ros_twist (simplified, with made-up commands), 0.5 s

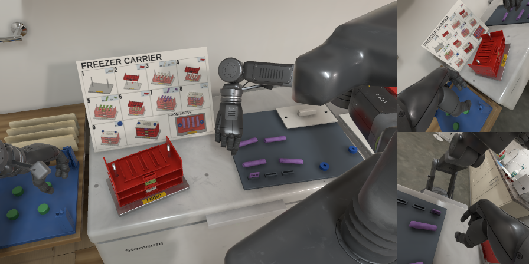R 437 -189 108, -1 0 -100, -79 61 0, 15, tips 15 25 124, 15 66 125, 7 43 74, -10 40 66, -21 40 60. L 514 282 193, 0 -1 -100, -68 73 -1, 31, tips 15 -24 124, 23 -70 125, 6 -70 125, -10 -40 66, -21 -39 60. Base. Camera -43 246 782, 61 -39 -69, -54 -84 0

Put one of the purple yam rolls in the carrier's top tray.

right_twist: {linear: {x: -0.048, y: -0.125, z: -0.087}, angular: {x: 0.02, y: -0.01, z: 0.51}}
right_gripper: {position: 0.014}
right_thumb: {thumb_x: -0.001, thumb_y: -0.001, thumb_z: 0.001}
right_index: {index_x: -0.001, index_y: 0.007, index_z: 0.001}
right_middle: {middle_x: 0.000, middle_y: 0.000, middle_z: 0.003}
right_ring: {ring_x: 0.002, ring_y: 0.000, ring_z: 0.000}
right_little: {little_x: -0.001, little_y: -0.002, little_z: 0.000}
left_twist: {linear: {x: 0.000, y: -0.002, z: 0.001}, angular: {x: 0.00, y: 0.00, z: 0.00}}
left_gripper: {position: 0.031}
left_thumb: {thumb_x: 0.000, thumb_y: 0.000, thumb_z: 0.000}
left_index: {index_x: 0.000, index_y: 0.000, index_z: 0.000}
left_middle: {middle_x: 0.000, middle_y: 0.000, middle_z: 0.000}
left_ring: {ring_x: 0.000, ring_y: 0.000, ring_z: 0.000}
left_little: {little_x: 0.000, little_y: 0.000, little_z: 0.000}
cmd_vel: {linear: {x: 0.000, y: 0.000}, angular: {z: 0.000}}
